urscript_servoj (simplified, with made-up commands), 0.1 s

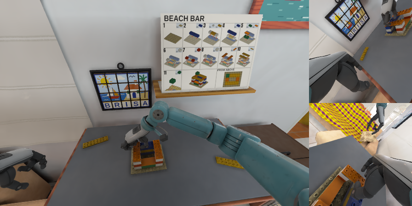R joints 65 27 -60 96 76 -70 -25, 482 -30 91, 0 0 -100, 14 99 0, 22, tips 16 21 106, 17 73 108, 6 44 74. L joints 95 84 -91 129 71 -52 27, 440 301 153, 0 0 -100, -91 42 0, 26, tips 15 -18 124, 15 -75 125, 7 -44 74. Torso joints 274. Base. Head -16 34. Camera 167 -24 547, 80 -23 -56, -28 -96 0
right: servoj([1.1425, 0.4668, -1.0540, 1.6810, 1.3339, -1.2298, -0.4335])
right: rq_move(196)
right: set_thumb([0.016, 0.021, 0.106])
right: set_index([0.017, 0.073, 0.108])
right: set_middle([0.006, 0.044, 0.074])
left: servoj([1.6553, 1.4653, -1.5898, 2.2577, 1.2347, -0.9066, 0.4676])
left: rq_move(186)
left: set_thumb([0.015, -0.018, 0.124])
left: set_index([0.015, -0.075, 0.125])
left: set_middle([0.007, -0.044, 0.074])
set_torso([0.274])
set_base([0.000, 0.000, 0.0000])
set_head([-0.2797, 0.5919])

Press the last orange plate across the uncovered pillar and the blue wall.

right: servoj([1.1381, 0.4674, -1.0557, 1.6831, 1.3303, -1.2265, -0.4331])
right: rq_move(213)
right: set_thumb([0.017, 0.025, 0.106])
right: set_index([0.018, 0.068, 0.108])
set_base([0.000, 0.000, -0.0004])
set_head([-0.2781, 0.5921])
